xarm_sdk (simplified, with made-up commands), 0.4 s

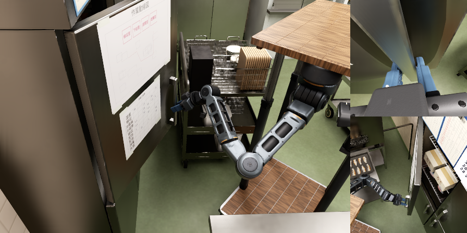R 593 -517 1072, 23 -74 -63, -96 -29 -1, 28. Camera 1391 207 1897, -57 -52 -63, -68 73 1
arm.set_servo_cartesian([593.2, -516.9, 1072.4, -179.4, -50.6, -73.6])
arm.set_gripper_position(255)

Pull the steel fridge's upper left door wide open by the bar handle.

arm.set_servo_cartesian([578.8, -414.9, 1070.1, -179.2, -49.9, -84.8])
arm.set_gripper_position(10)
